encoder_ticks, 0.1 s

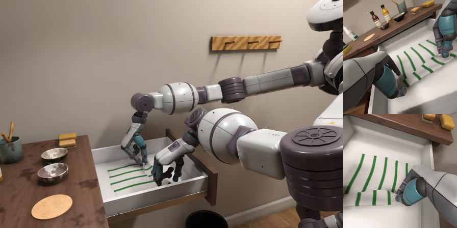R joints 108 -11 -73 39 69 -76 21, 841 274 760, -45 -7 -89, 78 46 -43, 0, tips 21 46 154, 25 65 155, 9 56 79. L joints 99 70 -82 122 37 -85 107, 675 381 773, 9 -7 -99, -67 -75 0, 26, tips 21 -26 153, 22 -90 154, 8 -54 93. Torso joints 333. Camera 362 1091 1275, 36 -88 -31, -92 -38 -1
3273,1925,1218,2494,2829,1182,2292,0,21,46,154,25,65,155,9,56,79,3178,2847,1118,3440,2473,1082,3270,26,21,-26,153,22,-90,154,8,-54,93,333

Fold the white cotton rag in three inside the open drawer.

3273,1925,1218,2494,2829,1182,2292,0,23,64,148,28,47,148,9,56,79,3164,2846,1114,3435,2459,1093,3277,26,21,-25,154,22,-90,155,8,-54,92,332
